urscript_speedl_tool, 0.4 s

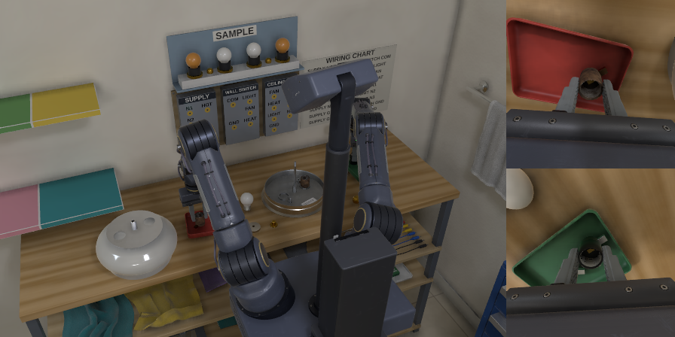R 378 1140 1662, 0 100 0, 14 0 99, 33. L -218 1134 1305, 0 100 0, -94 0 -33, 33. Base. Camera 2042, -2 58 81, 100 3 0

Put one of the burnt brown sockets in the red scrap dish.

speedl(in_tool([0.000, 0.000, 0.000, 0.00, 0.00, 0.00]), a=5) # right
rq_move(192) # right
speedl(in_tool([0.001, 0.000, 0.016, -0.01, 0.00, 0.00]), a=5) # left
rq_move(149) # left
set_base([0.000, 0.000, 0.000])
